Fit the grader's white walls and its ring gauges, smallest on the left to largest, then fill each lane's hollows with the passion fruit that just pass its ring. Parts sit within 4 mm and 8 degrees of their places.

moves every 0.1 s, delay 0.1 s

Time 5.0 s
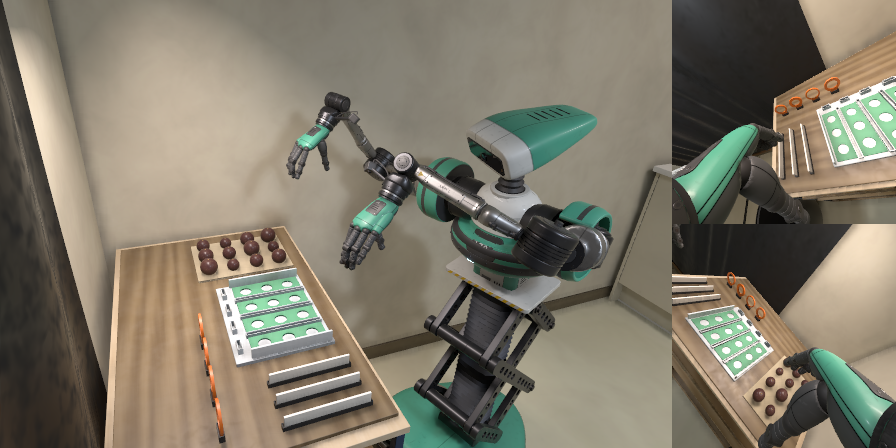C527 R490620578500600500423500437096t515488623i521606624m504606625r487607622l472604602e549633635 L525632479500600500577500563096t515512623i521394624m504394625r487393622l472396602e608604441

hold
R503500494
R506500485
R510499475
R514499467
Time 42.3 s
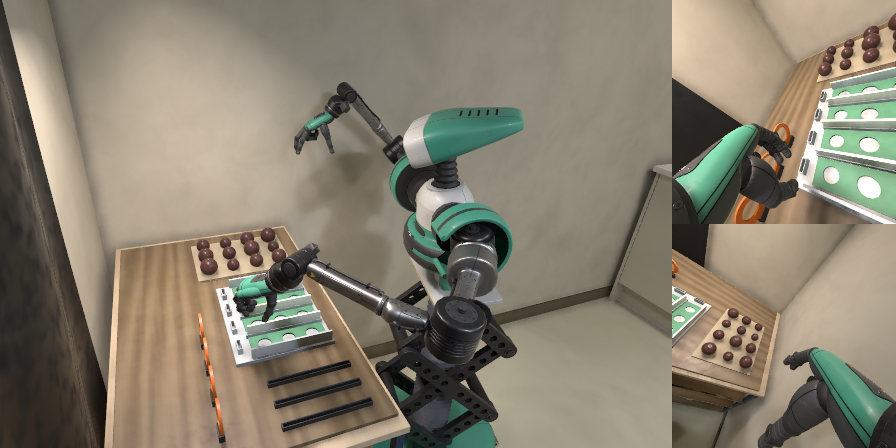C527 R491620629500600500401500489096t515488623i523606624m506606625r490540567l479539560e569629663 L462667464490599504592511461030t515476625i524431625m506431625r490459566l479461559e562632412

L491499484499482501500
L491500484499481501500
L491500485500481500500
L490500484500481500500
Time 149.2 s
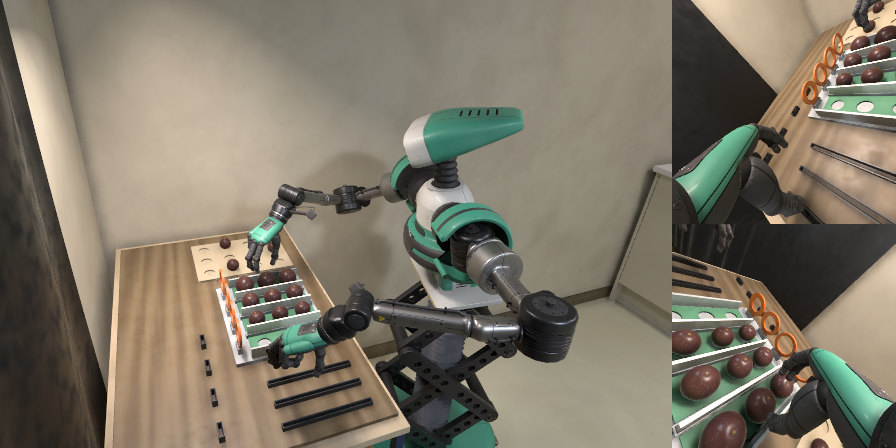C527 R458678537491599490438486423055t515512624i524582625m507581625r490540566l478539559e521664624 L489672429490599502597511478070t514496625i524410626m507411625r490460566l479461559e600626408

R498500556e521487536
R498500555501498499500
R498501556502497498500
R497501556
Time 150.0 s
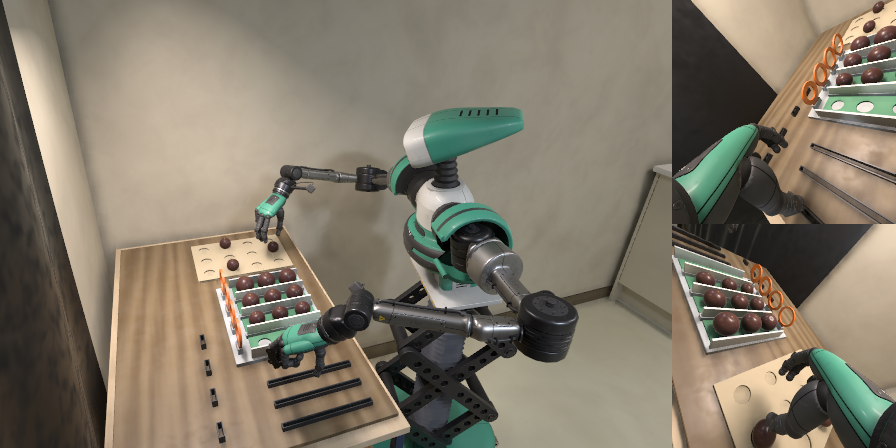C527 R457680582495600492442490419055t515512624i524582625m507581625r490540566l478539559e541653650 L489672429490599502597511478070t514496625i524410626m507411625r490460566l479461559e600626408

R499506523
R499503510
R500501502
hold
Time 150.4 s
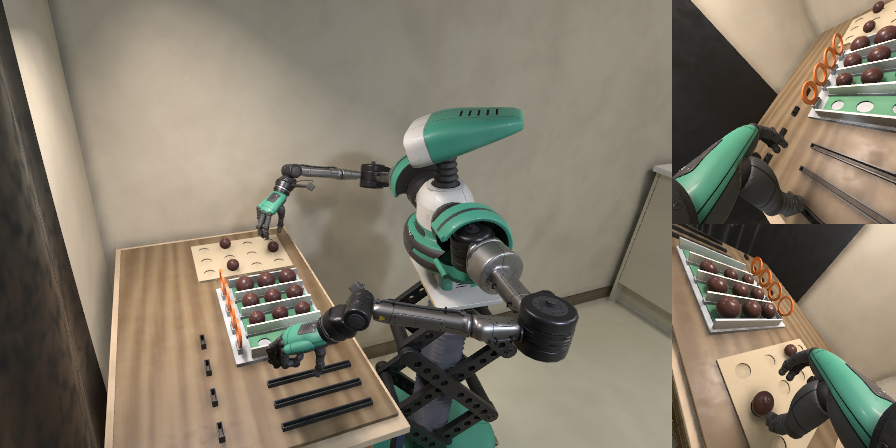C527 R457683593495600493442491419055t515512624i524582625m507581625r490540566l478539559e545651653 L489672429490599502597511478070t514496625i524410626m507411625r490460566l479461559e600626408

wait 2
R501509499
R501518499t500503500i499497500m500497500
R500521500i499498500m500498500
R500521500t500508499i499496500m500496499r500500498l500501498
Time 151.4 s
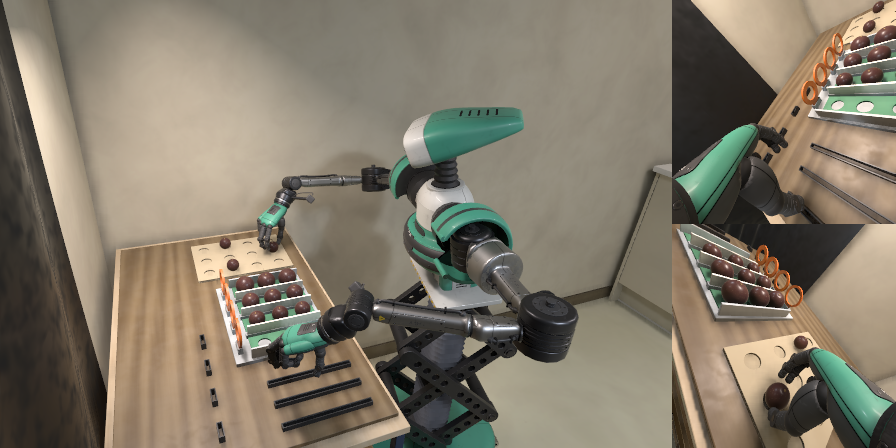C527 R457695593495600493442491419043t515518624i523576625m507576625r490540566l479539559e547654652 L489672429490599502597511478070t515496625i524410626m507411625r490460566l479461559e600626408

Ri500496500m500495500
Rt500503500i500496500m500495500
Rt500499500i500495500m499500500
Rt500501500i501500500m500499500
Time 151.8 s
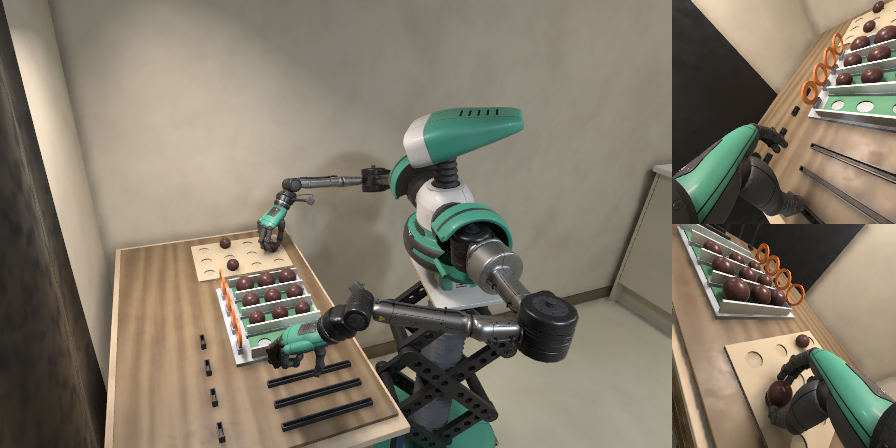C527 R457696593495600493442491419036t515520624i523571625m507571625r490540566l478539559e547654652 L489672429490599502597511478070t515496625i524410626m507411625r490460566l479461559e600626408

Rt500506499i500499500m500497499r500500499l501500499
Rt501512498i500498499m500495498r500500497l501500497
R501497499t500509498i499497499
R502487496t500509499i499496499m500495499r500500497
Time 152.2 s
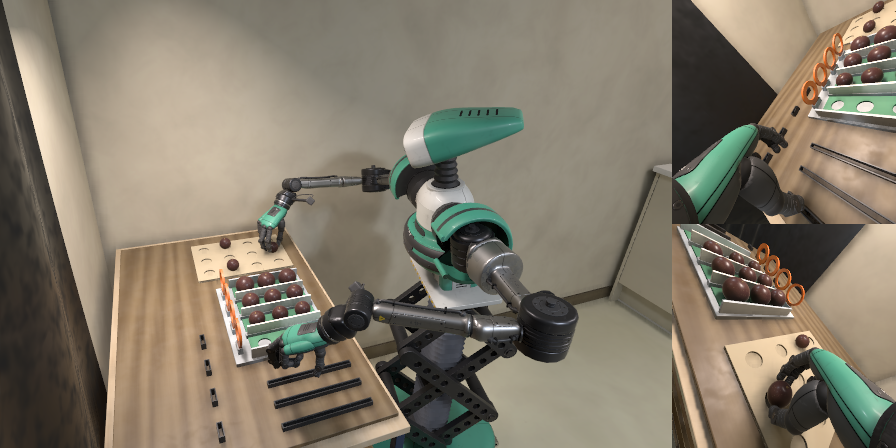C527 R457696593495600493442491419035t515521624i524571625m506571625r490540565l479539558e547654652 L489672429490599502597511478070t515496625i524410626m507411625r490460566l479461559e600626408

R504475490r500500497l501500498e496491501
R508465480i500496499l501500498
R511461471r500500497l500500498
R514466463t501509498r500500497l500500498
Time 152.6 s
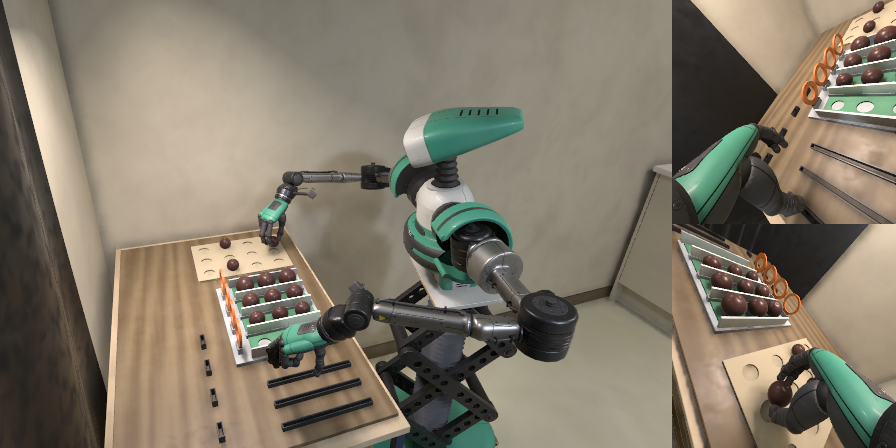C527 R459686588495600493442491419033t515522624i523570625m507570625r490540561l479539555e546651653 L489672429490599502597511478070t515496625i524410626m507411625r490460566l479461559e600626408

R516474457m500495498l500500498
R518485452r500501497l500501498
R519494450t501510498i499495499m499494498
R520498449l500501499
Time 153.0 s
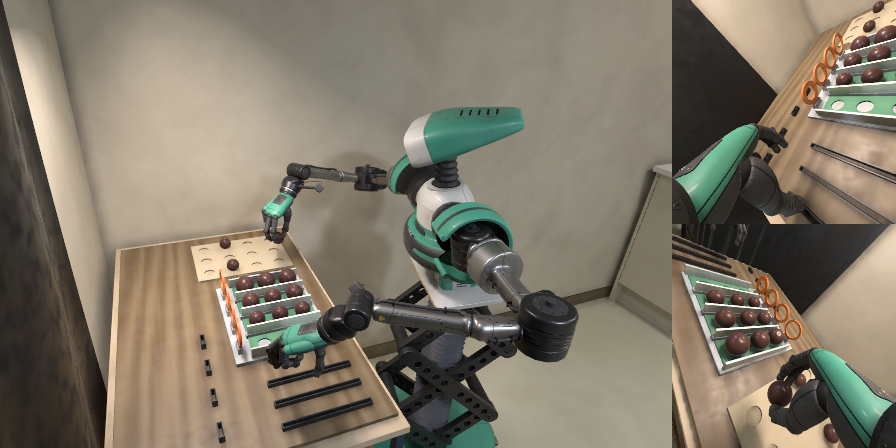C527 R465675570495600493442491419033t516522624i524570625m507570625r490540558l479540553e539653648 L489672429490599502597511478070t514496625i524410626m507411625r490460566l479461559e600626408

R520499449r499501499l500501499
R519500449t500511498
R519500449r500501499l500501499
R520499449
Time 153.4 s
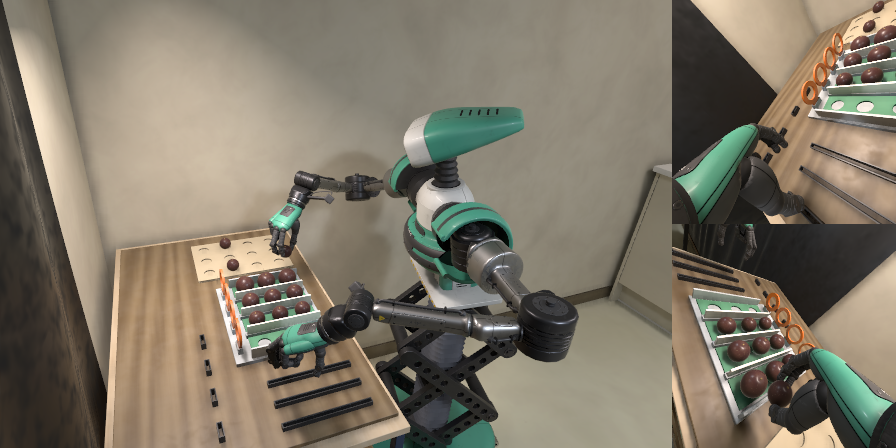C527 R473675547495600493442492419033t516522624i523570625m506570625r490541557l478541551e530659638 L489672429490599502597511478070t515496625i524410626m507411625r490460566l479461559e600626408

R520499449
R520500449r500502499
R519500449
R519500449
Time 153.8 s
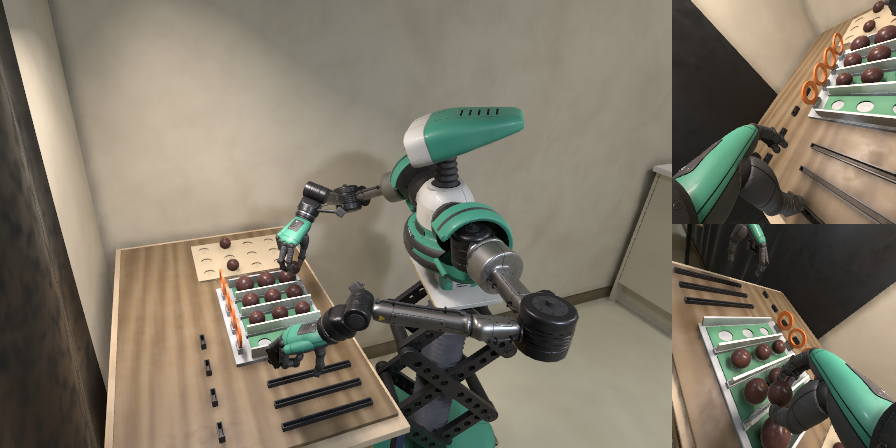C527 R481675525495600493442492419033t515522624i523570625m506570625r490542556l478542551e520664622 L489672429490599502597511478070t514496625i524410626m507411625r490460566l479461559e600626408

R520500449
R519504451
R518509454e493501462
R516515460
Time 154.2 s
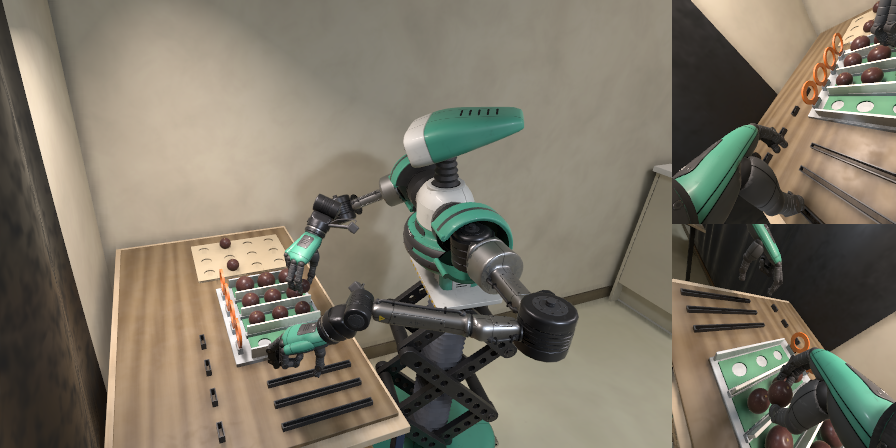C527 R489675503495600493442492419033t515522624i523570625m506570625r490543555l478542551e514665602 L489672429490599502597511478070t514496625i524410626m507411625r490460566l479461559e600626408

R514521466
R510524474
R507525483
R503524493
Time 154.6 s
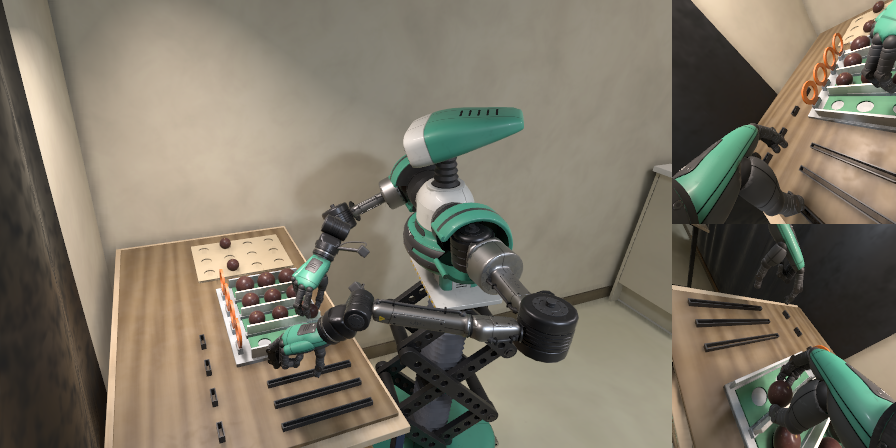C527 R495684487495600493442492419033t515522624i523570625m506570625r490543555l478542551e514668590 L489672429490599502597511478070t514496625i524410626m507411625r490460566l479461559e600626408

R501522499t500508499i500496500m500496499
R500514500t500503500i500499500m500499500
R500506500t500499500i500501500m500501500
Rt500499500i500502500m500501500
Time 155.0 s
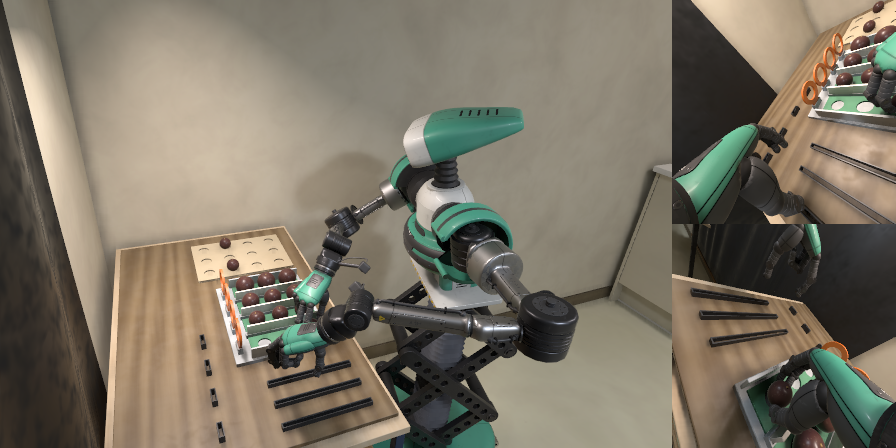C527 R495693485495600493442491419033t515522624i524570625m506570625r490543555l478542551e516671590 L489672429490599502597511478070t514496625i524410626m507411625r490460566l479461559e600626408

Rt500498500i500502500m500502500
Rt500498500i500502500m500502500
Rt500497500i500503500m500503500
Rt500498500m500503500r500499502l500499501
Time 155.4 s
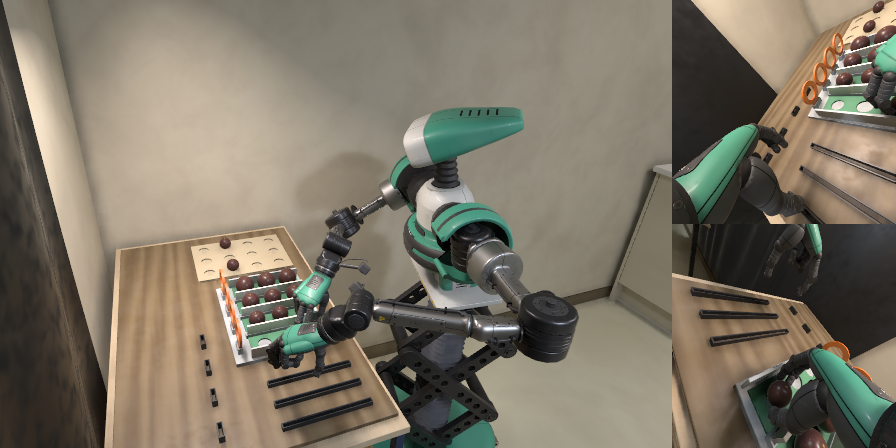C527 R495693485495600493442491419038t515520625i524572625m506572625r490543555l478542551e516671590 L489672429490599502597511478070t514496625i524410626m507411625r490460566l479461559e600626408

Ri500502500m500503500r500499504l500498504
R500498501t500499500i500502500m500503500r500498507l500499503
R499489502t500494500i500507500m500507500r500499505l501499505
R496478505r500499502
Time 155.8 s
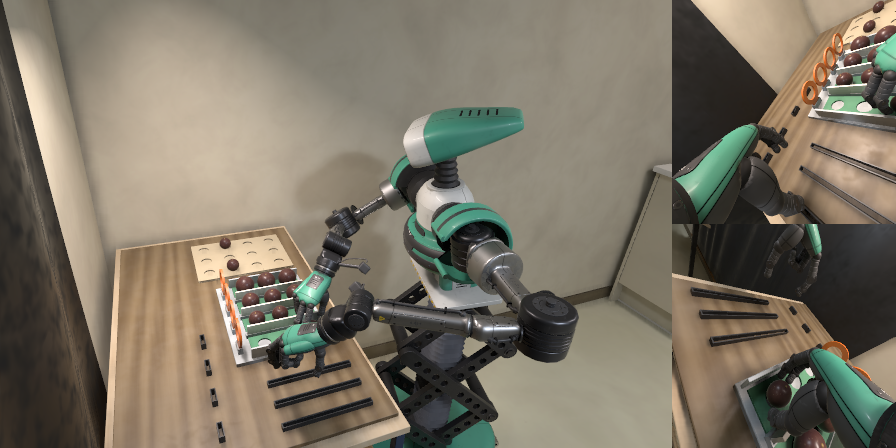C527 R495693486495600493442491419044t515517625i524576625m506577625r490542561l478540554e516671591 L489672429490599502597511478070t514496625i524410626m507411625r490460566l479461559e600626408

R488472514r500500502l500500503
R478472525l500500502
R470478532
R467486536r499500502l500500501
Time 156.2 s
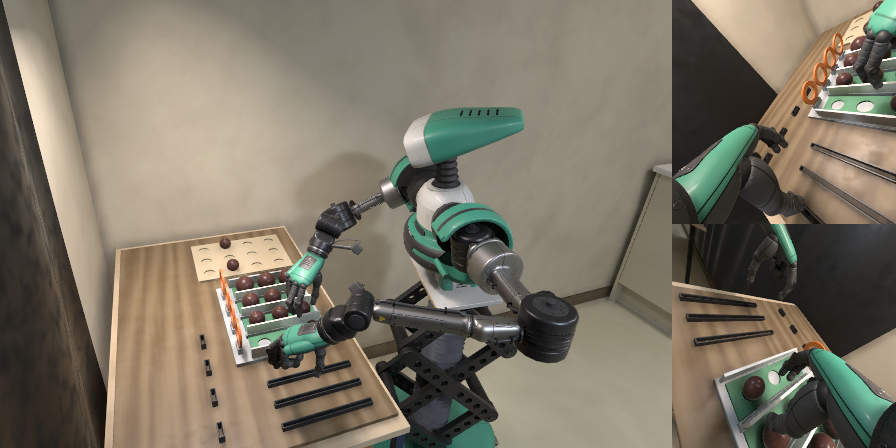C527 R489681493495600493442491419055t515512625i524581625m506582625r490541563l478540558e514667594 L489672429490599502597511478070t514496625i524410626m507411625r490460566l479461559e600626408

R466493538l500500501
R466497538e501492531
R466500538r500499501
R466500538l501499501
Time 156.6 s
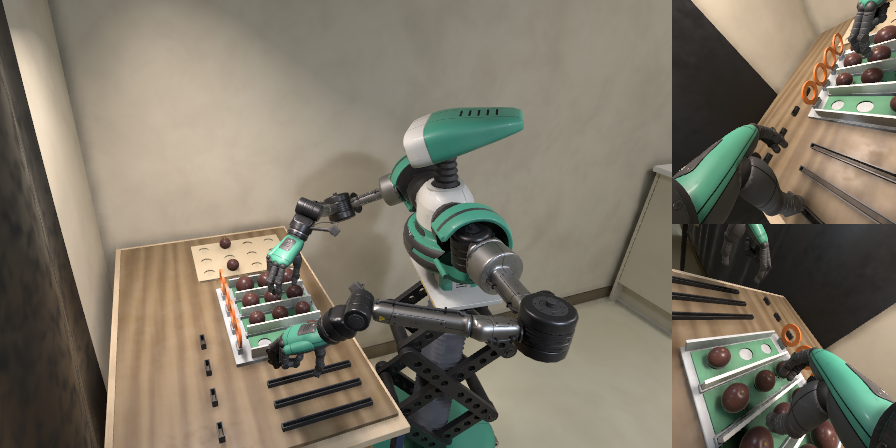C527 R474678510495600493442491419055t515512625i524581625m506582625r490541565l478540559e514664607 L489673429490599502597511478070t514496625i524410626m507411625r490460566l479461559e600626408

R466500538
R466500538
R466500538
R465500538
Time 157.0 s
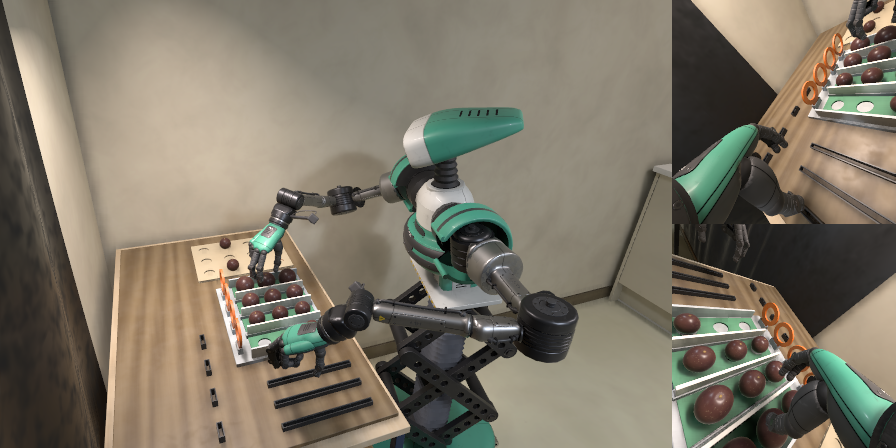C527 R460679527495600493442491419055t515512625i524581625m506582625r490540566l479539560e516661617 L489672429490599502597511478070t514496625i524410626m507411625r490460566l479461559e600626408

R465499538
R466500537
R466501538
R467502537
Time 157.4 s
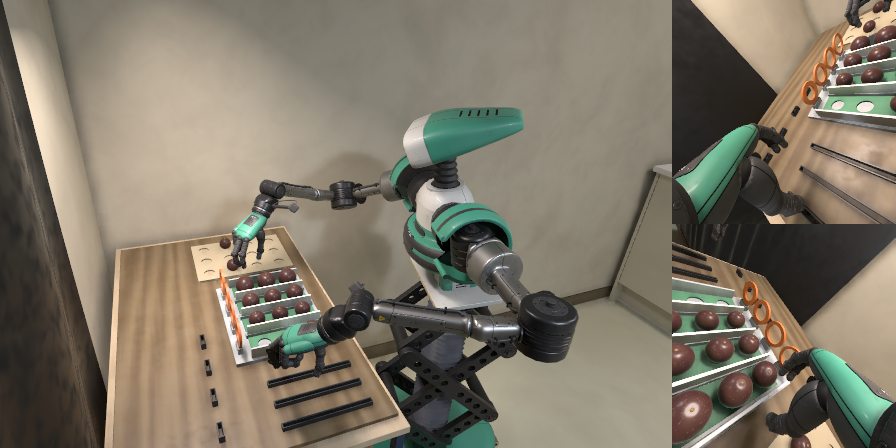C527 R445679543495600493442491419055t515512625i524581625m506582625r490540566l479539560e517659622 L489672429490599502597511478070t514496625i524410626m507411625r490460566l479461559e600626408

R469505535
R472507531
R477507525
R483507519
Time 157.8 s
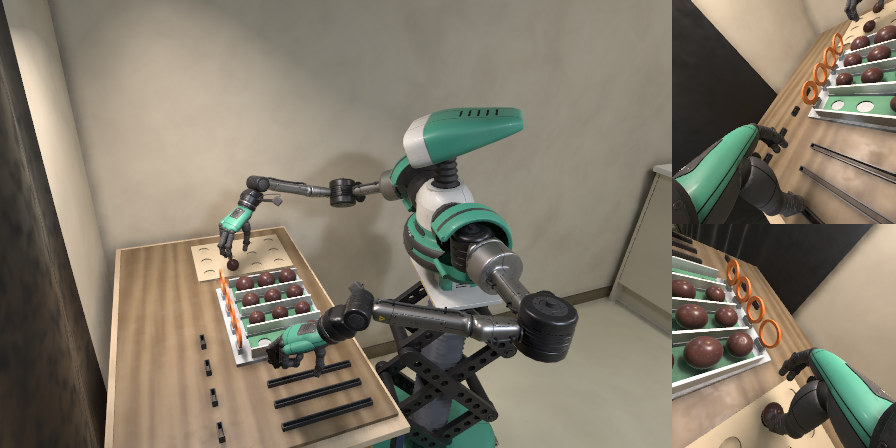C527 R433681557495600493442491419055t515512625i524581625m506582625r490540566l479539560e517657623 L489672429490599502597511478070t515496625i524410626m507411625r490460566l479461559e600626408

R491504510
hold
R500499500
hold
hold
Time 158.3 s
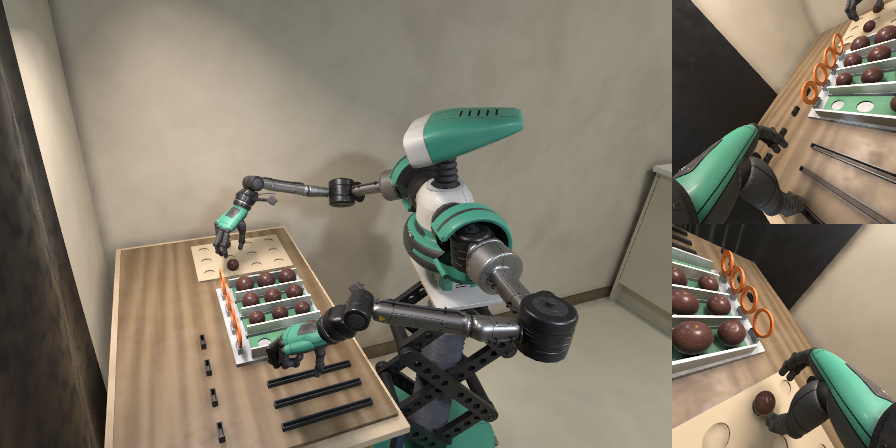C527 R429683562495600493442491419055t515512625i524581625m506582625r490540566l479539560e516656622 L489672429490599502597511478070t514496625i524410626m507411625r490460566l479461559e600626408

R499508499
R498517499t500503500i500497500m500497500
R499522499i500499500m500499500
R499521500t500507499i500497500m500497499r500500498l500501498
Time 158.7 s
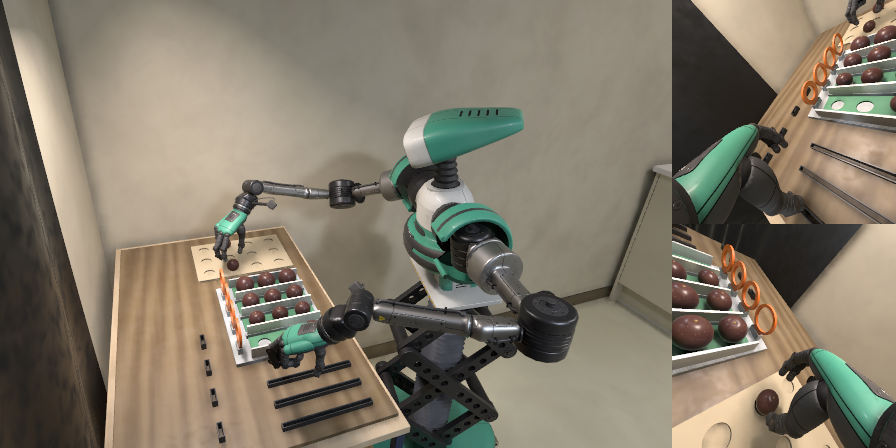C527 R428686562495600493442491419054t515512625i524581625m506582625r490540566l479539560e516657621 L489672429490599502597511478070t514496625i524410626m507411625r490460566l479461559e600626408

R499519500t500504500i500496500m500496500r500500501l500501500
R500516500t500504500i500495500m500495500r500500501
R501509500t500503500i500495500m500496500l500500501
Rt500504500i500495500m500495500
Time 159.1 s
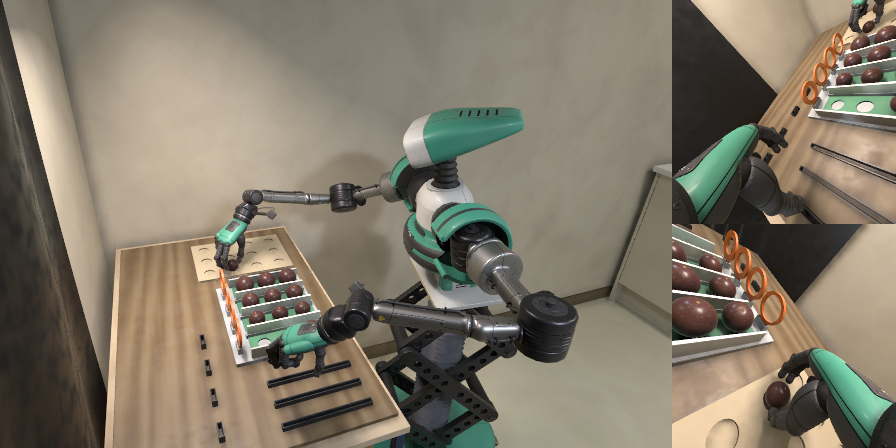C527 R428695562495600493442491419043t515518624i524576625m506576625r490540566l478540560e517660621 L489672429490599502597511478070t515496625i524410626m507411625r490460566l479461559e600626408

Rt500504500i500495500m500495500
R500500500i500495500m501495500
Rt500498500i500498500m501495500
Rt499500500m501500500
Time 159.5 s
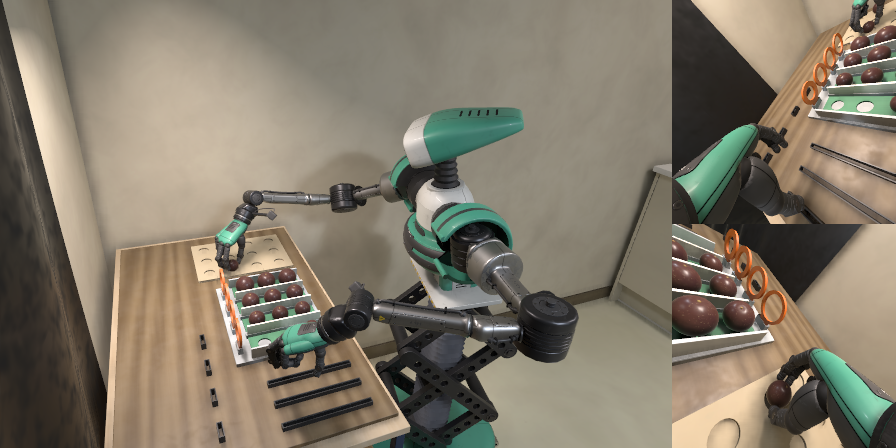C527 R428695562495600493442491419036t515520624i524571625m506571625r490540566l478539560e517661621 L489672429490599502597511478070t514496625i524410626m507411625r490460566l479461559e600626408

Rt500506499i500498499m500499499r500500499l501500499
Rt501512498i499497499m499498499r500500497l501500498
R501498500t501513498i499495499m499495499l501500497e499496502
R503488497r500500497
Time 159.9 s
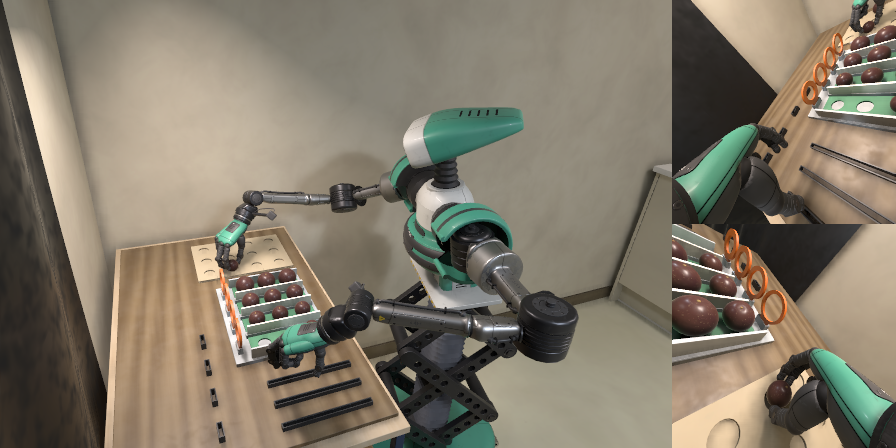C527 R428695562495600493442491419034t515522624i524571625m506571625r490540564l479540558e517661621 L489672429490599502597511478070t514496625i524410626m507411625r490460566l479461559e600626408

R505476492i500493499m500494498r500500497l501500498
R511466484r500500497l501500498
R516463476r500500497l500500498
R522468469t501511498r500500497l500500498
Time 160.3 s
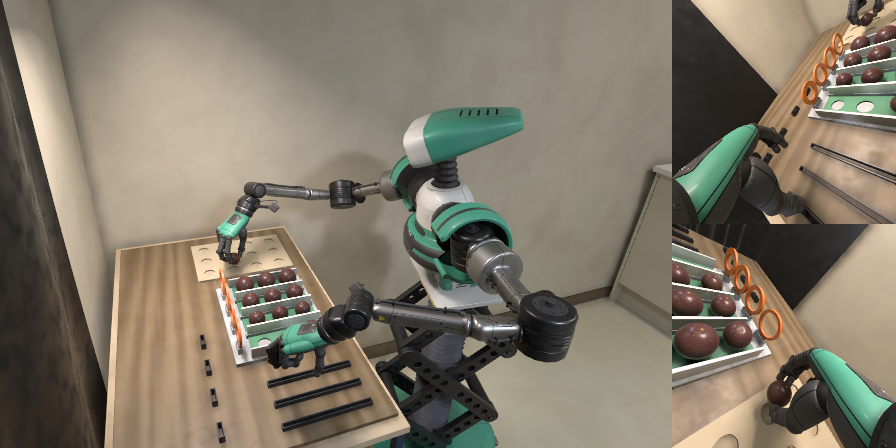C527 R431684556495600493442491419033t515522624i524570625m506570625r490540561l479540555e517658622 L489672429490599502597511478070t514496625i524410626m507411625r490460566l479461559e600626408

R526477463
R527487459i499495499m500496499r500501497l500501498
R528496457500499500500
R529500456
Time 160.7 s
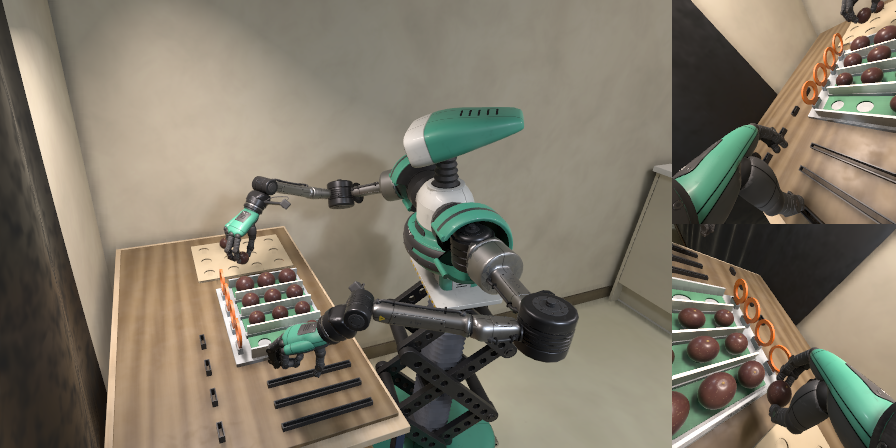C527 R442676540495600493442491419033t515522624i524570625m506570625r490540558l478540553e515657619 L489672429490599502597511478070t515496625i524410626m507411625r490460566l479461559e600626408

R529500456r500501499l500501498
R529500457e495502483
R529500457
R529499457r500501499
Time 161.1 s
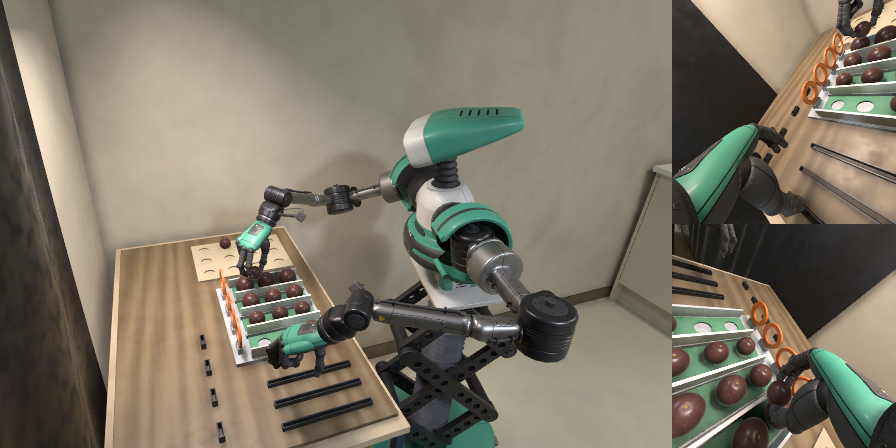C527 R454676521495600493443491419033t515522624i524570625m506570625r490541557l478541551e513659612 L489672429490599502597511478070t515496625i524410626m507411625r490460566l479461559e600626408

R529500457
R529500457
R529500457
R528502458
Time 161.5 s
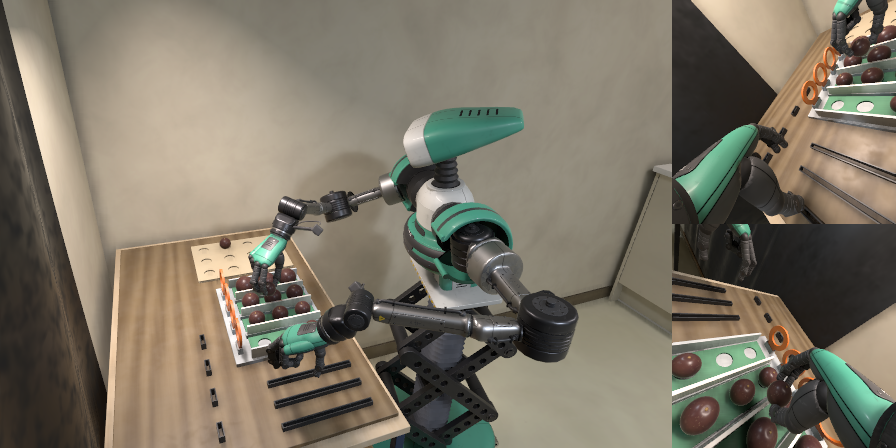C527 R465676504495600493443491419033t515522624i524570625m506570625r490542556l478541551e511660601 L489672429490599502597511478070t514496625i524410626m507411625r490460566l479461559e600626408

R527506460
R524513464
R521519470
R515522479
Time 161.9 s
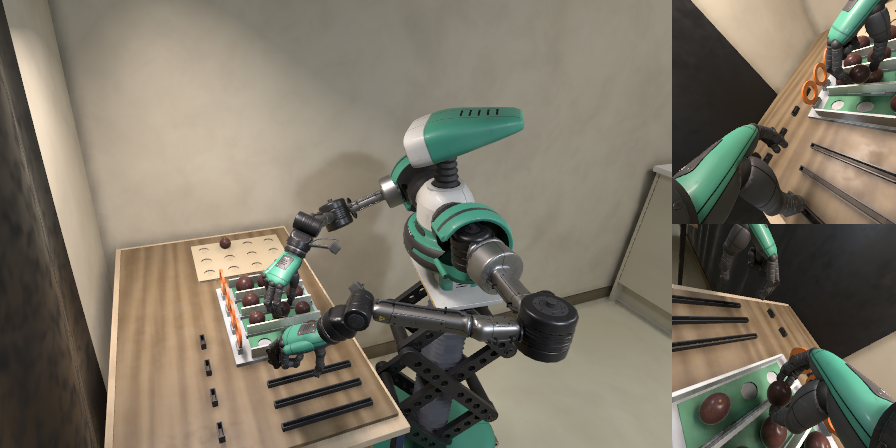C527 R476680486495600493443491418033t515522624i524570625m506570625r490542556l478541551e510661588 L489672429490599502597511478070t515496625i524410626m507411625r490460566l479461559e600626408

R509523487
R504523495
R501521499t501508498i499496499m500497499r500501500e503506503
R500514501t500503500i500499500m500499500
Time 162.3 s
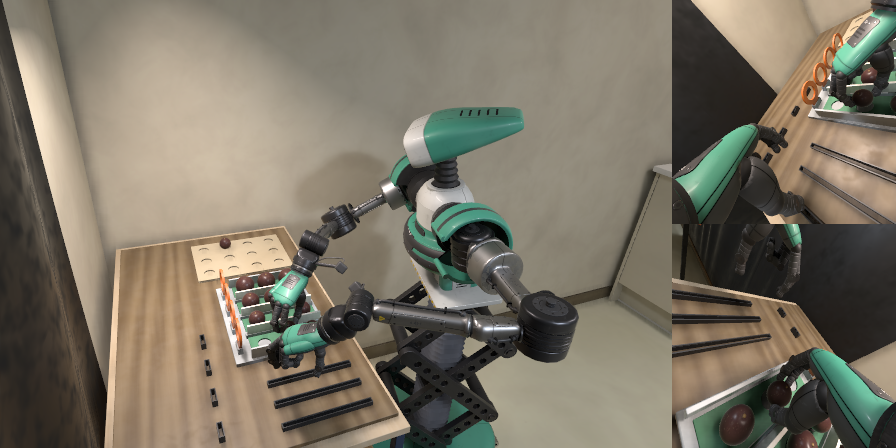C527 R481691480495600493443491418033t515522624i524570625m506570625r490542556l478541551e513665584 L489672429490599502597511478070t514496625i524410626m507411625r490460566l479461559e600626408

Rt500499500i500501500m500501500r500499500
R500501500t500499500i500501500m500501500r500499500
Rt500498500i500502500m500502500
Rt500498500i500502500m500503500
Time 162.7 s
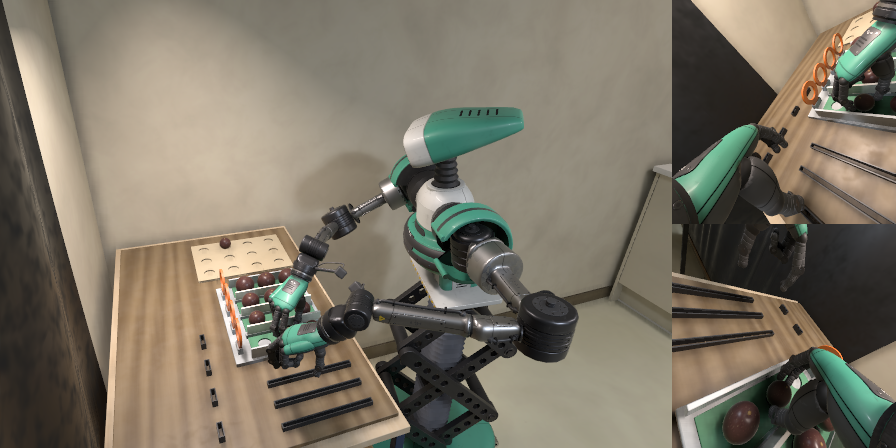C527 R480693480495600493443491418036t515520624i524571625m506571625r490542556l478541551e513666585 L489672429490599502597511478070t514496625i524410626m507411625r490460566l479461559e600626408

Rt500496500i500504500m500504500
Rt500498500r500500501l500499501
R500498500m500502500r500498503
R500487500t500494500i500507500m500507500r500499506l500499504
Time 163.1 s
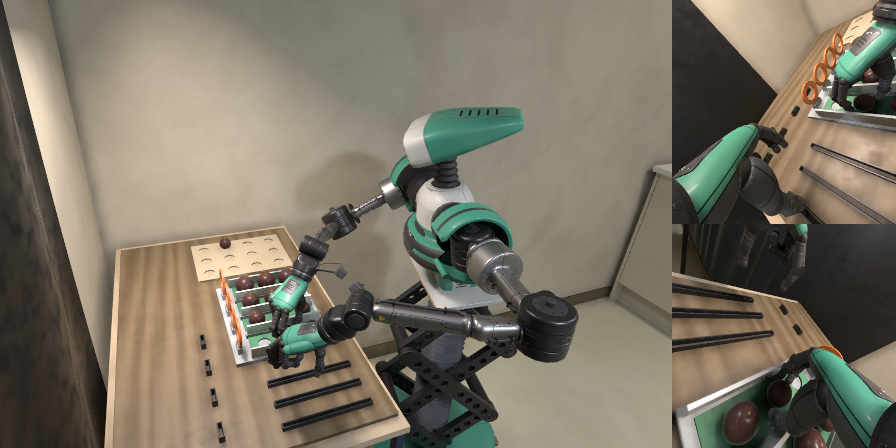C527 R480693480495600493443491418043t515517624i524575625m506575625r490542557l478541551e513666584 L489672429490599502597511478070t515496625i524410626m507411625r490460566l479461559e600626408

R500476502i500506500r500499504
R496467508r500500503l501499506
R491466516r500500502
R483478529500501500500l501499504
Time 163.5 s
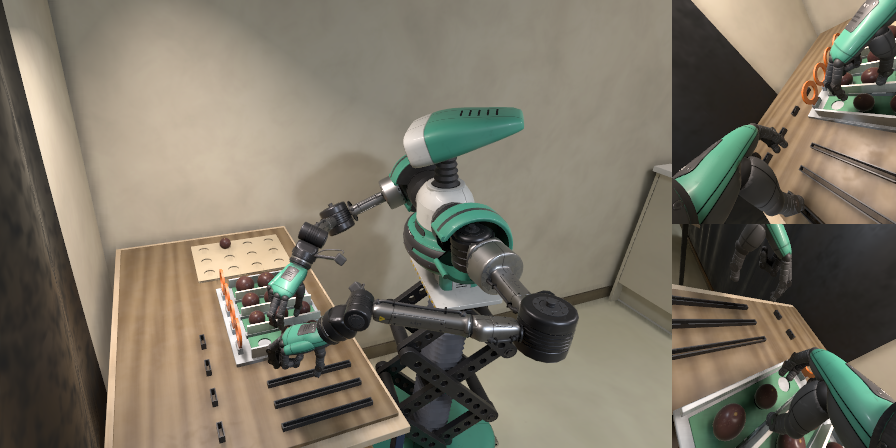C527 R479682482495600493443491419055t515512624i524581625m506582625r491540562l478540557e512663585 L489672429490599502597511478070t514496625i524410626m507411625r490460566l479461559e600626408

R477492540500502500500r500500502l500500502
R473499546r500500502
R473500546500501500500
R474500545501501500500r499500502e503496534
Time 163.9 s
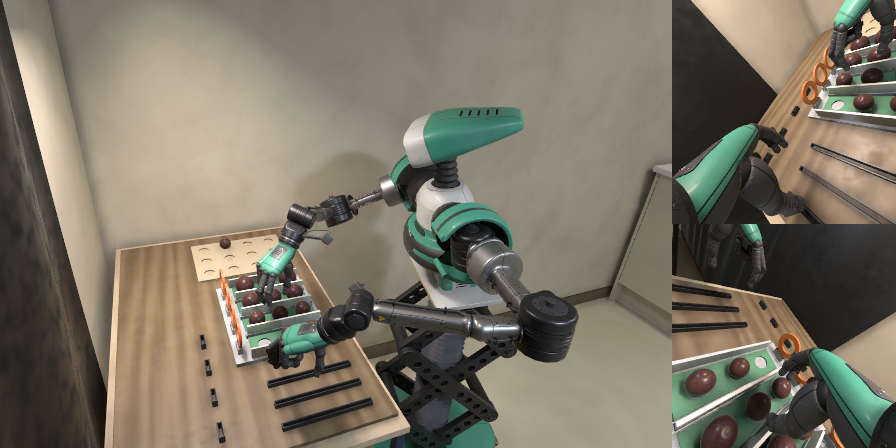C527 R471679497494600493441491420055t515511624i524581625m506582625r491540564l479539559e511662596 L489672429490599502597511478070t514496625i524410626m507411625r490460566l479461559e600626408

R474500545501502500500
R473499545
R473500545500502499500
R473500546
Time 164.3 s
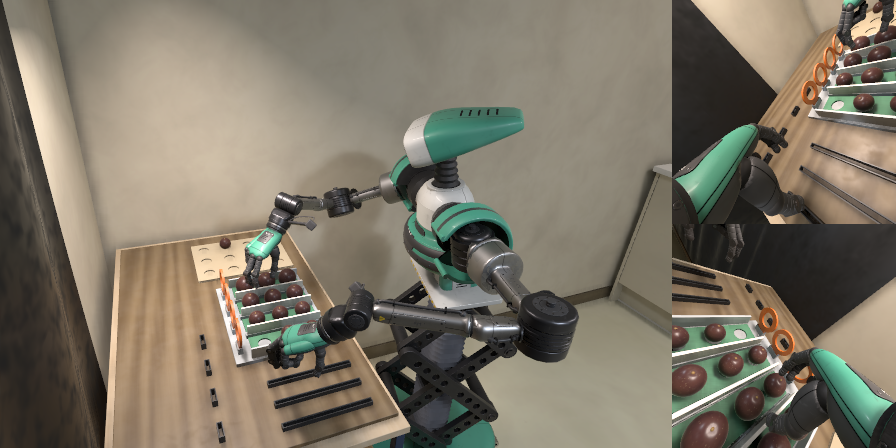C527 R460679517494600493440491421055t515511624i524581625m506582625r490540566l478539559e513661610 L489672429490599502597511478070t514496625i524410626m507411625r490460566l479461559e600626408

R474500546500501500500
R474499545500501500500
R474499545500502500500
R473500545
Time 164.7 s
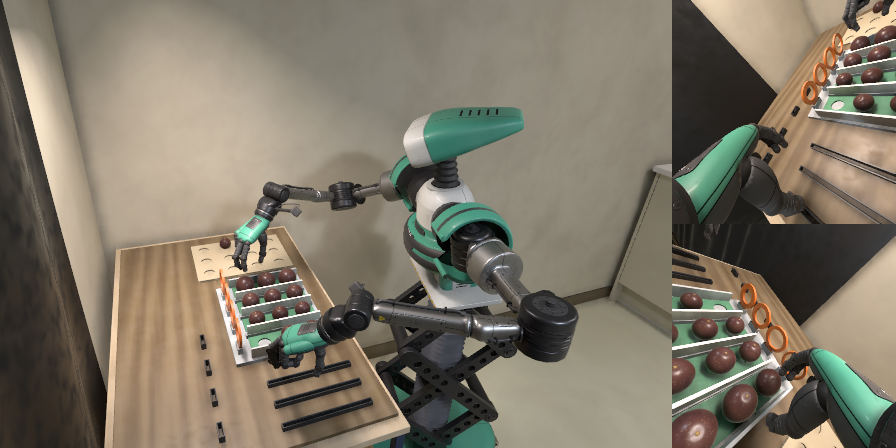C527 R448679537495600493438491422055t515511624i524581625m506582625r490540566l478539559e517659620 L489672429490599502597511478070t515496625i524410626m507411625r490460566l479461559e600626408

R473500545501502500500
R474500545
R474500545500502500500
R473499545e500491508
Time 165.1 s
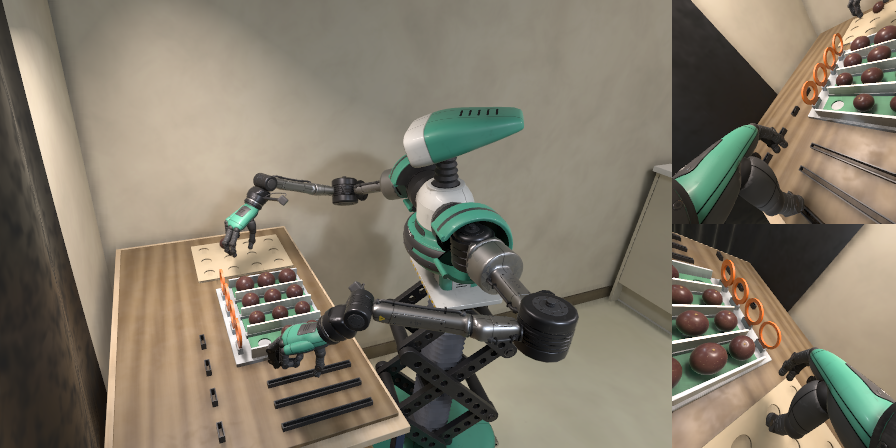C527 R436679559495600494436492424055t515511624i524581625m506582625r490540566l478539559e519657626 L489672429490599502597511478070t514496625i524410626m507411625r490460566l479461559e600626408

R473499545500501501500e498489506
R474499545501502501500
R474499544
R474502544500501500500
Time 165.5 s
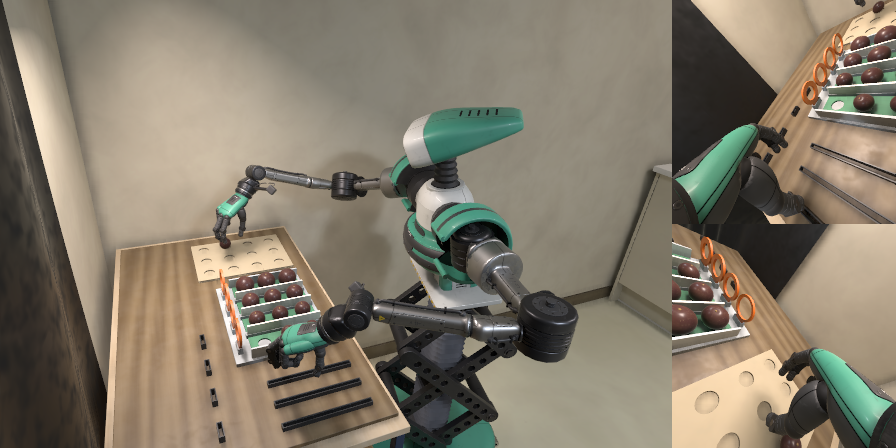C527 R425678579494600494434491426055t515511624i524581625m506582625r490540566l478539559e518653629 L489672429490599502597511478070t515496625i524410626m507411625r490460566l479461559e600626408

R476504541500501500500
R481508533
R487511522
R494508511
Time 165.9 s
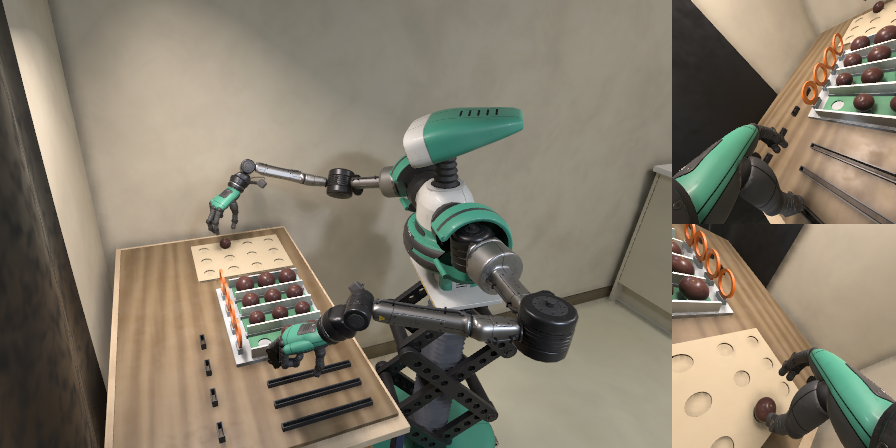C527 R416681595494600494433491426055t515511624i524581625m506582625r490540566l478539559e515648625 L489672429490599502597511478070t514496625i524410626m507411625r490460566l479461559e600626408

hold
R500500500
R500500500500501500500
hold
hold
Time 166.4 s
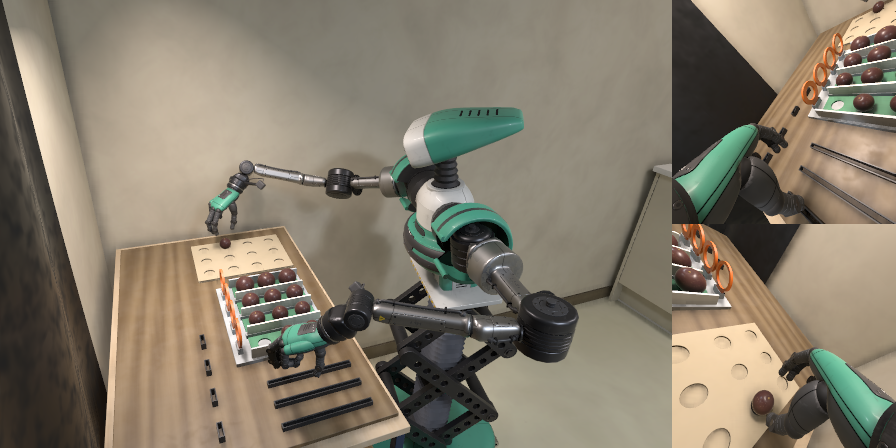C527 R415683597494600494433491427055t515511624i524581625m506582625r490540566l478539559e514648624 L489672429490599502597511478070t514496625i524410626m507411625r490460566l479461559e600626408

R500508500
R501517499t500503500i500497500m500497500
R501521499i500499500m500499500
R500521500t500508500i500497500m500497500r500500498l501500499
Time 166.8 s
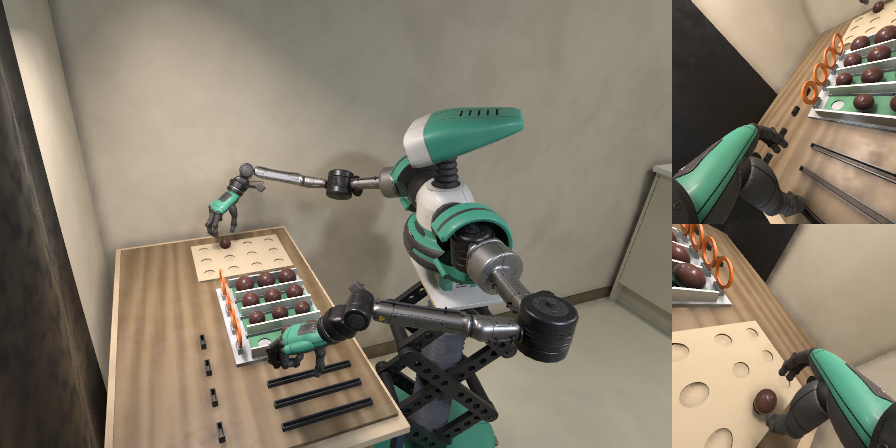C527 R415686597494600494432492427054t515512624i524581625m506581625r490540566l478539559e514650624 L489672429490599502597511478070t514496625i524410626m507411625r490460566l479461559e600626408

R500519500t500504500i500496500m500496500r501500500l501500500
R501516500t500504500i500495500m500495500r500500501
R500509500t500504500i500495500m500495500r500500501l500500501
Ri500495500m500495500
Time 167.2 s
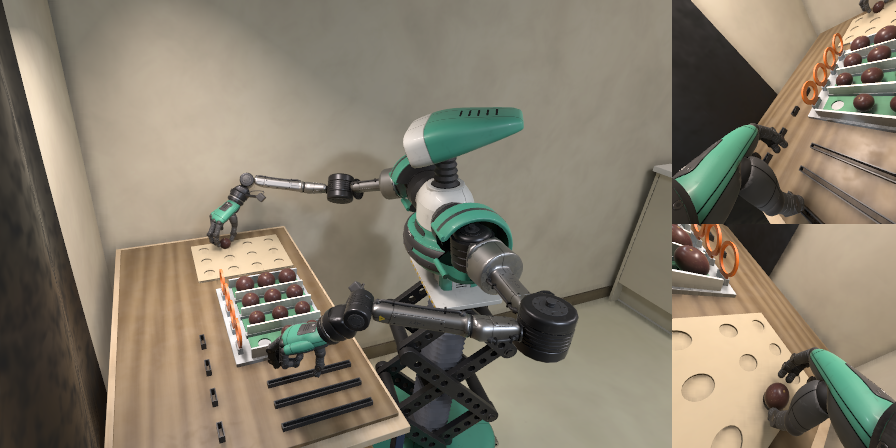C527 R415694597494600494432492427045t515517624i524577625m506578625r490540565l479539559e515653623 L489672429490599502597511478070t514496625i524410626m507411625r490460566l479461559e600626408

Rt500504500i500495500m500495500
Rt500504500i500495500m500495500
Rt500499500i500499500m500495500
Rt500503499i500499499m500499499
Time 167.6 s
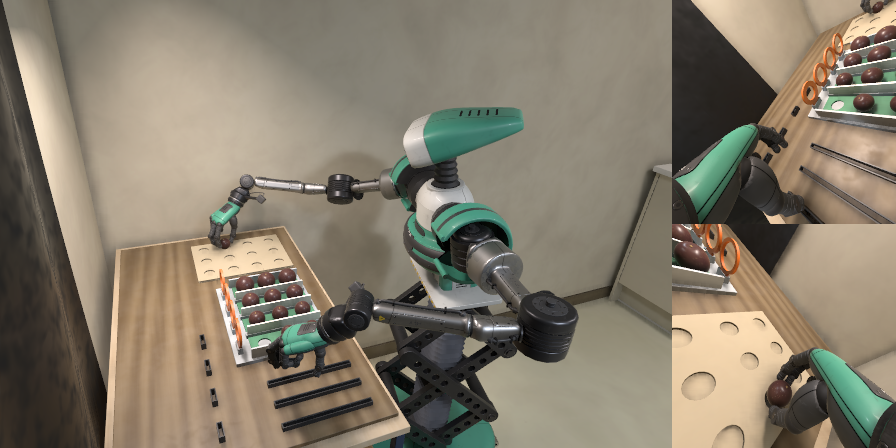C527 R415695597494600494432491427037t515520625i524572626m506572625r490540566l479539560e515653622 L489672429490599502597511478070t514496625i524410626m507411625r490460566l479461559e600626408

Rt501508498i499497499m500498499r500500498l500500498
Rt501514497i499495499m500497498r500500497
R501497499i499494499m500496499r500500497l501500497
R503488496t500511498m500495499r500500497
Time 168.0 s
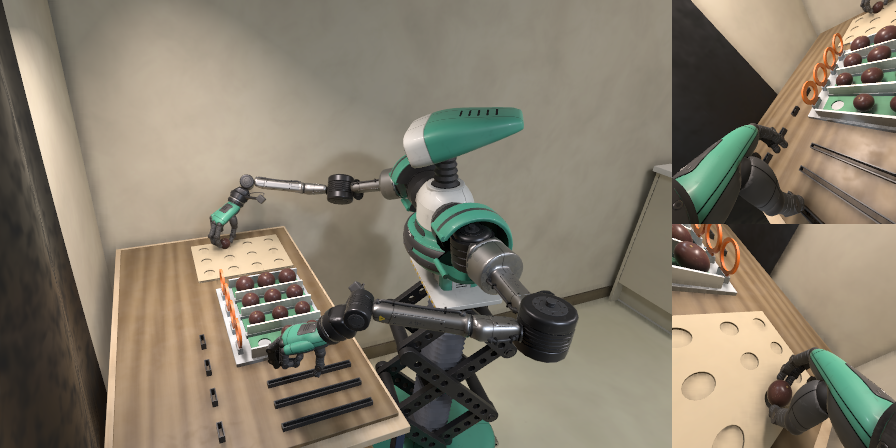C527 R415695597494600494432491427034t515522624i524571625m506571625r490540564l478539558e515653622 L489672429490599502597511478070t515496625i524410626m507411625r490460566l479461559e600626408

R505477490r500500497l501501498
R509467481r500500497l501500498
R513463471r500500497l500500498e503493509
R516466464
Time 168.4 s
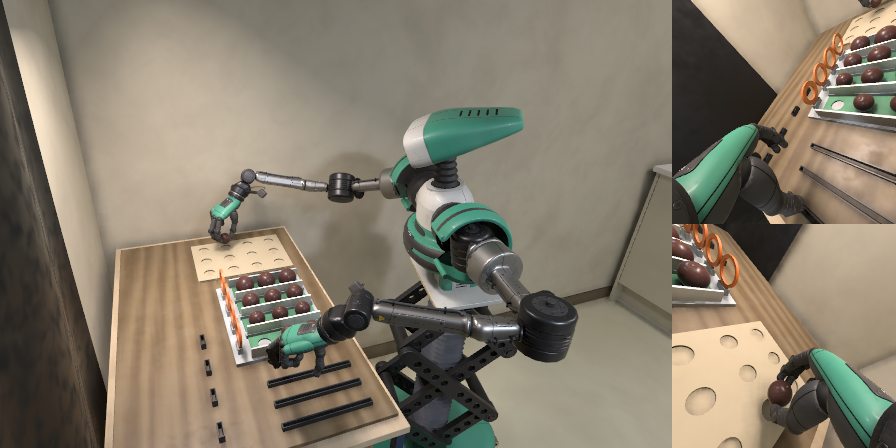C527 R416689593494600494432491427033t515523624i524570625m506571625r490540561l479540556e516652625 L489672429490599502597511478070t514496625i524410626m507411625r490460566l479461559e600626408

R518472460r500501497l500500498
R520483455
R520492453l500501498
R521497452
